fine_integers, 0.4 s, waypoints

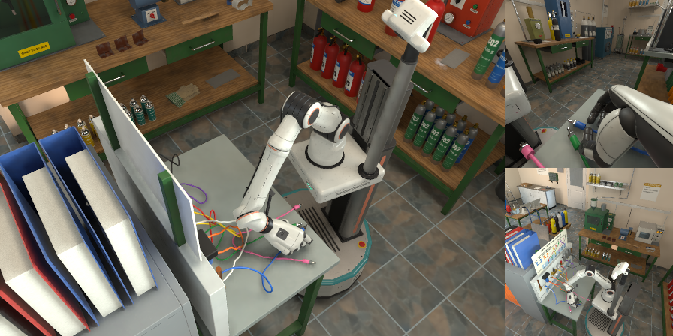R 318 269 10, -49 -28 -83, -50 87 0, 0, tips 25 51 153, 26 82 154, 9 61 103, -14 57 92, -30 56 83. Base. Camera 831 953 1409, -26 -58 -77, -92 39 1
31791,26882,1009,6593,-24742,2022,0,2472,5070,15264,2602,8154,15447,894,6131,10334,-1398,5703,9205,-3014,5584,8283,0,0,0

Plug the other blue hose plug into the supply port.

31791,26882,-191,6587,-24754,2009,380,2473,4862,15462,2507,8528,15660,882,6149,10367,-1401,5707,9326,-3024,5563,8476,-37,32,0
